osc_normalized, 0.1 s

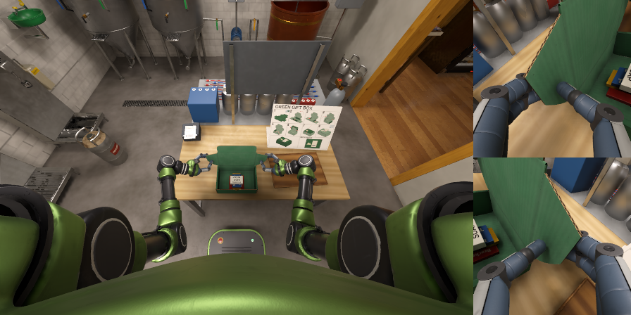R 535 -158 157, 65 65 -41, 76 -55 34, 15, tips 0 -16 145, 12 14 147, -12 17 146. L 537 152 156, 65 -65 -41, -76 -55 -34, 12, tips 0 14 146, 12 -14 147, -12 -17 146. Base. Camera 100 -1 947, 50 0 -87, -1 -100 0

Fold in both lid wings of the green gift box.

[-0.022, -0.001, 0.003, -0.059, 0.014, -0.070, 0.89, 0.000, 0.007, 0.000, 0.000, -0.008, 0.000, 0.000, -0.007, 0.000, -0.022, -0.008, 0.003, 0.042, 0.013, 0.069, 0.94, 0.000, -0.009, 0.000, 0.000, 0.009, 0.000, 0.000, 0.007, 0.006, 0.000, 0.000, 0.000]
